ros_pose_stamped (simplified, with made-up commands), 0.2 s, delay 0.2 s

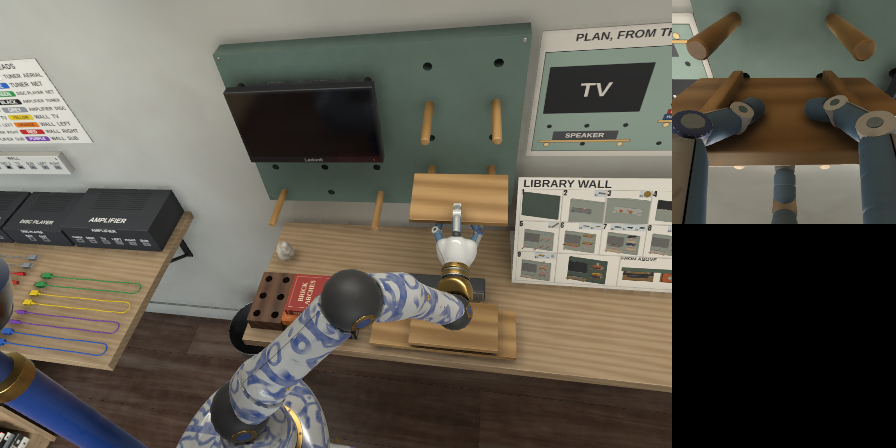R 573 -376 339, 99 0 17, -9 87 49, 28, tips 0 -27 148, 23 15 147, -9 6 140. Base. Camera -218 -404 1186, 63 27 -73, 20 -96 -18
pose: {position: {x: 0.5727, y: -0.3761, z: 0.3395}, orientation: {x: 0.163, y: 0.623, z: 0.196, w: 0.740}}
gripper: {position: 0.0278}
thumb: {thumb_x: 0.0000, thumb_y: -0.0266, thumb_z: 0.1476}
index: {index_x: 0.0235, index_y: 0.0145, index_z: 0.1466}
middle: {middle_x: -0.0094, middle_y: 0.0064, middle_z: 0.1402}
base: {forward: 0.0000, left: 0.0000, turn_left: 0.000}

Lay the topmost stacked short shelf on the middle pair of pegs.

pose: {position: {x: 0.6236, y: -0.3781, z: 0.3357}, orientation: {x: 0.169, y: 0.659, z: 0.192, w: 0.707}}
gripper: {position: 0.0130}
thumb: {thumb_x: 0.0000, thumb_y: -0.0217, thumb_z: 0.1459}
index: {index_x: 0.0140, index_y: 0.0212, index_z: 0.1447}
middle: {middle_x: 0.0028, middle_y: -0.0017, middle_z: 0.1314}
